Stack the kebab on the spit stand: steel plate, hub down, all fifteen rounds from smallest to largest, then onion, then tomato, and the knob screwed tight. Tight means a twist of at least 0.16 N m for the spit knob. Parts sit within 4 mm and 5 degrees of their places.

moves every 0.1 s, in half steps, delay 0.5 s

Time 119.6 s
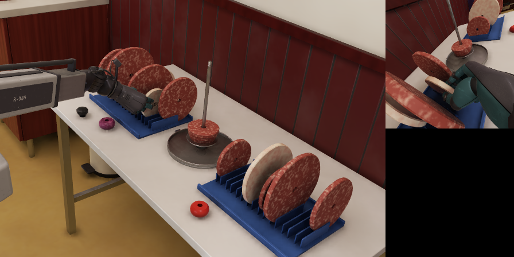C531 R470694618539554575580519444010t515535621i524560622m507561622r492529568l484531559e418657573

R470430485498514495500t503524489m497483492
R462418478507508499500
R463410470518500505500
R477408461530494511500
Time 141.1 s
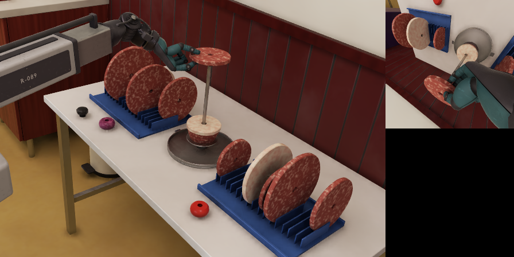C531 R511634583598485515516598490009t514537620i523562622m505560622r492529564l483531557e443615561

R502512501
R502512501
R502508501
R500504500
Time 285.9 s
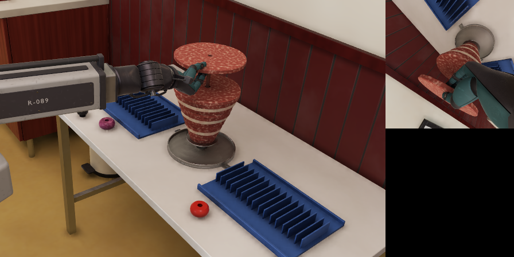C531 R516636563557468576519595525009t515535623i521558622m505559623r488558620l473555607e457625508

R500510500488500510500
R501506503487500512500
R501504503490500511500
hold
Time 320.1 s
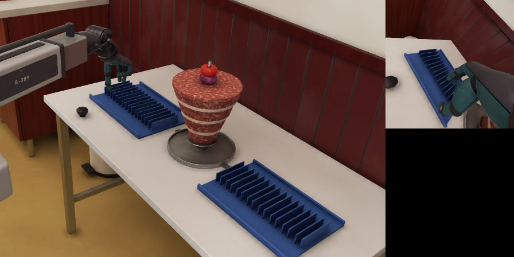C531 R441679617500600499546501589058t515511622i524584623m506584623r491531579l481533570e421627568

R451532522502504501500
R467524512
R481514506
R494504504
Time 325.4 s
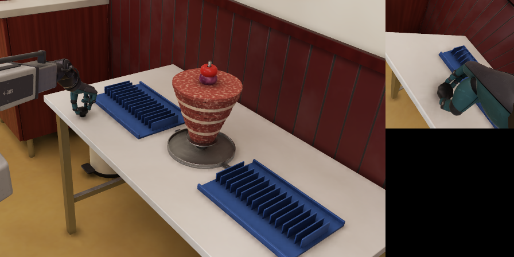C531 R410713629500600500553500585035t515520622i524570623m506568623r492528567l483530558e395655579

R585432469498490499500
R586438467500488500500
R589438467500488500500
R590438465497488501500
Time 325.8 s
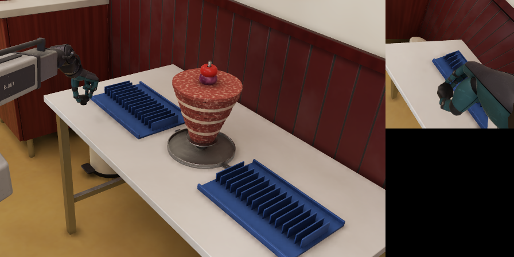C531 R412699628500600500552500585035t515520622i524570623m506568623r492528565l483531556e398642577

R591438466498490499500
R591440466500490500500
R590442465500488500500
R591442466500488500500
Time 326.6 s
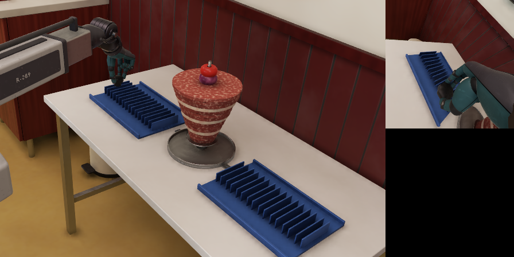C531 R448669614500600499538501592035t515520622i524570623m506568623r492529565l483531556e429619565

R591444466500486500500
R590444465502488501500
R591444463500488500500
R590444465500486500500
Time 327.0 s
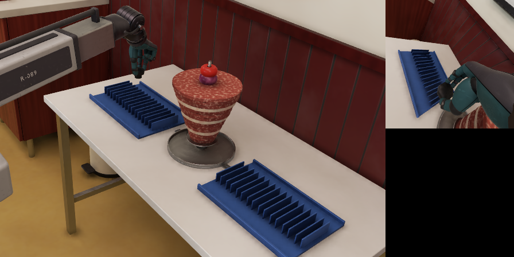C531 R467657606500600499529501596035t515520622i524570623m506568623r492529565l483531556e447609559

R591444466500486500500
R590444465500486500500
R590446465500486500500
R582450467502488501500
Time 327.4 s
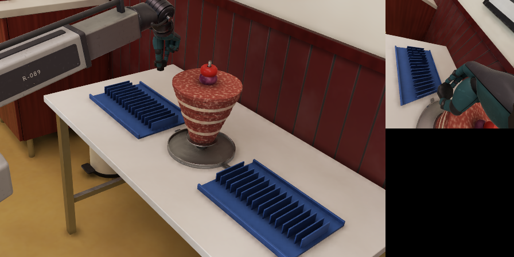C531 R486645599500600499519501598035t515520622i524570623m506568623r492529565l483531556e467599554

R572456474502490501500
R553468480500492500500
R536480487500494500500t501520495i498488498m501492498r500500498l501500501
R519488494
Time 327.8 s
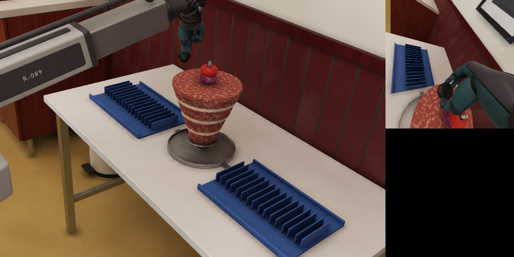C531 R505633591500600499509501600035t515520622i524570623m506568623r492529565l483531556e487588548

R510494498
R504496500
hold
R500500500
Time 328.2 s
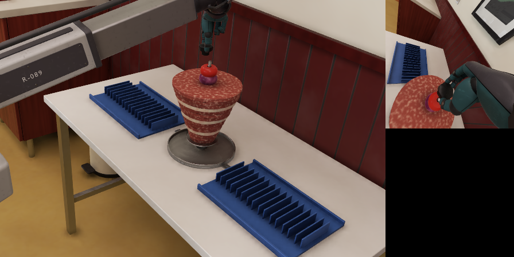C531 R520624585500600500501500600035t515520622i524570623m506568623r492529565l483531556e503580544

hold
hold
hold
hold
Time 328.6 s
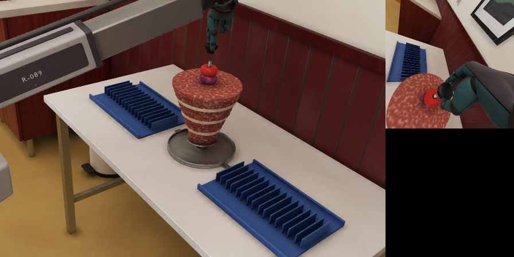C531 R522622585499600500500500600035t515520622i524570623m507569623r492528564l483531556e506579543

R499500502
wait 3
R499502502
R501506503
R501510503
R501510503
R501510503499500497500t503519495
R501510503
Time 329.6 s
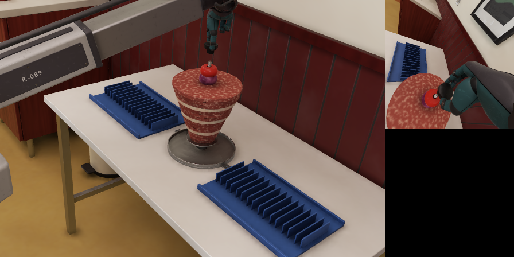C531 R522623585500600500500500600035t515520622i524570623m507569623r492528564l483531556e506579543

R499512502
R499512502
R501510503
R501510503
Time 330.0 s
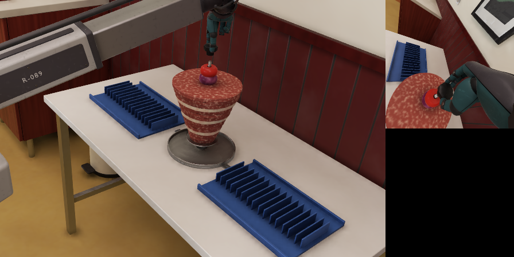C531 R522624585500600500500500600035t515520622i524570623m507569623r492528564l483531556e506580543

R501510503
R502512501501500498500
R502510501
R500510500
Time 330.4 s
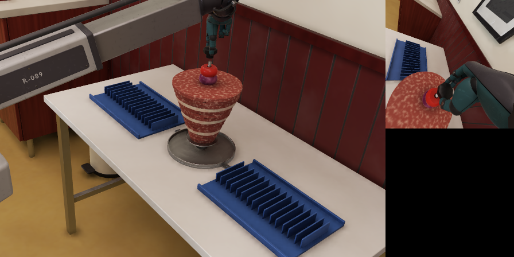C531 R522627585501600500500500600035t516520622i524570623m507569623r492528564l483531556e505582544

R499510502
R499510502
R500510500
R500512500
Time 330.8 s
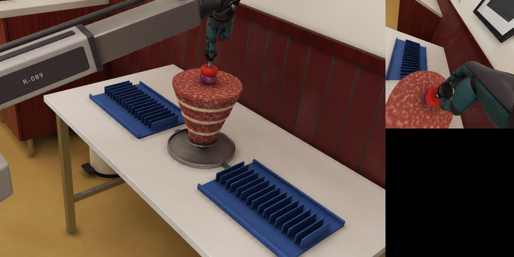C531 R522629585501600500500500600035t516520622i524570623m507569623r492528564l483531556e505584544

R500510500
R499498502m499491496
hold
hold
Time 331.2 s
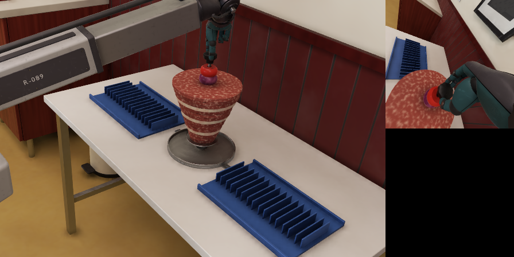C531 R522631585502600500500500600035t516519622i523570623m507569623r492528564l483531556e505586544

hold
hold
hold
R497498501500546500500t504523494i499487497m500490497
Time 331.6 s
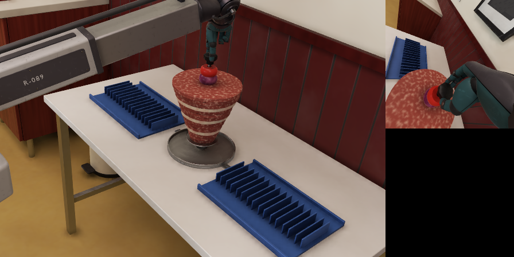C531 R523632585501600501500499600035t515519622i523570623m506568623r492528564l483531556e505587544

R497500501500592500500t504530491i498484496m500487496
R497500501502612501500t504531490i498483496m500486495
R497498501502612501500t506531490
R496500503501614498500t507530491
R496500503499614497500t508528491i498484496
R496498504499616497500t507526492i498485496m499488495
R497500505500616500500t507523494i498487497m500489496
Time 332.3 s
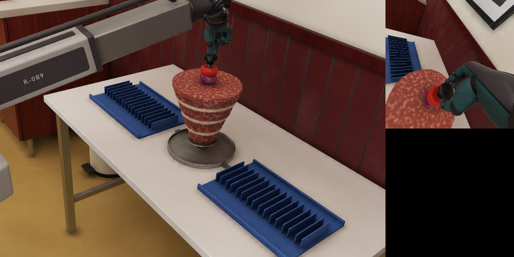C531 R523632585501600500531500595034t513520622i524569623m506568623r492528564l483531556e497587544

R496498507500616500500t506521494
R498498508500616500500t507521494
R498498508498614499500t507523494i498485497m500488496
R498498508498606499500t507524493m499486496
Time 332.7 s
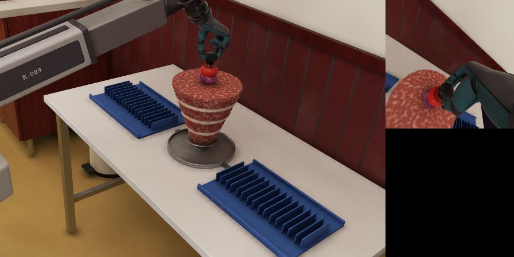C531 R523632585500600500590500543034t513520622i524570623m506569623r492528564l483531556e481588553

R500498509498568499500t507525492i498484496m499486495
R502498510500528500500t507524493
Rt507521494m501486495
hold
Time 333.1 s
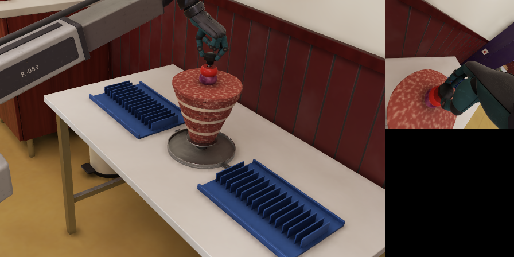C531 R523632584500600501593500463034t513520622i523570623m506569623r492528564l483531556e479587573

Rt505517496i499487498m501489497
R501500507t502506499i500496500m500496499r500500499l500500501
R499502506500498500500t499500500i500501500m499500500r500500499l500500499
R497504505t500499500m499500500r499500500l501500500
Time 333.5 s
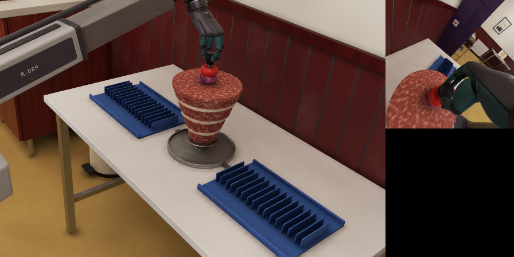C531 R522632585502600500563499423034t514521622i523571623m505570623r492528564l483531556e485587585

R496504503500490500500t500499500i499500500m499500500r499500500l501500500
R499504502500452500500t500498500i499499500m500500499r500500501l500500501
R499502502499412502500t500496500i499501500m500502500r501500500
R500502500500390500500t500495500i500504499m501506499r500500503l500500502
R500500500500384500500t501497500m502506499r500501506l500500508
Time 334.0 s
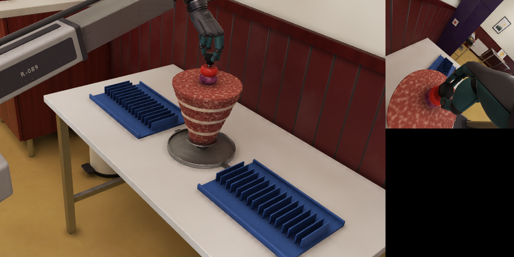C531 R522632585501600500563499422037t514521622i524574623m505572624r492528564l483531556e485587585

R500500500501384498500t501499500m502504499l500500510
R500500500501384498500i501500500m501500500l499500506
R501498498501384498500r499502505l500500505
R503498499503384499500r499502505l500500505
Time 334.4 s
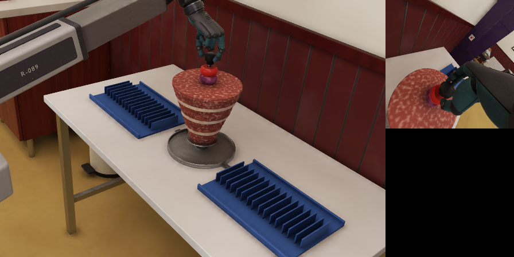C531 R522633585500600500589500455042t514518622i523577623m504575624r492528565l483531556e480588578

R503498499502384501500i500499500
R503498499502384501500r500501503l500501502
R504498502502382501500l500501502
R504498502502390501500r500500501
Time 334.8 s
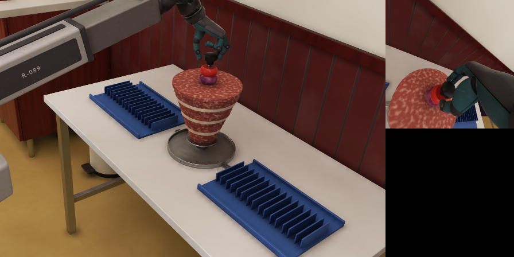C531 R521633585501600499593500536048t515516622i523579623m506579623r492529572l482531564e477588558

R504498500502428501500l500501502
hold
R500500500
R500500500502500501500
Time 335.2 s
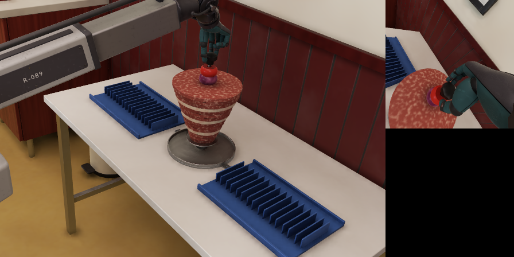C531 R521633585501600499537501593047t515516622i524578623m506578623r491531577l482531569e491588544

hold
hold
Rt500501500i500498500m500498500
Rt500504500i500495500m500495500
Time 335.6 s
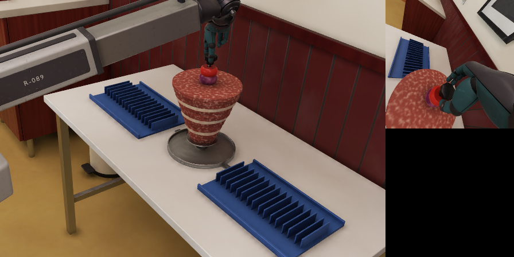C531 R522633585501600500496500600047t515516622i524578623m506578623r491531578l482532570e505588544

R499500502498502499500t500508500m500495500
R499500502500510500500t500506500i500496500m500495500
R499500502500548500500t501500500i500496500m500494500
R500500500500588500500t501499499m500499499
R500500500500610500500t501506499i500499500m500496499
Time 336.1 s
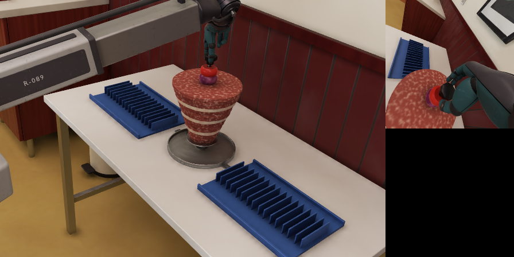C531 R522633585501600501496499600045t515517622i524577623m506577623r491531578l482532570e505588543

R500500500500614500500t502518496i499494499m500490497r500499496l501500498
R500500500501614498500t502528491i498488498m499484495l502499496
R500500500501616498500t503528490i498485497m499482494r500499496
R501498498499618497500t502527490m499481494r500499496l502499496
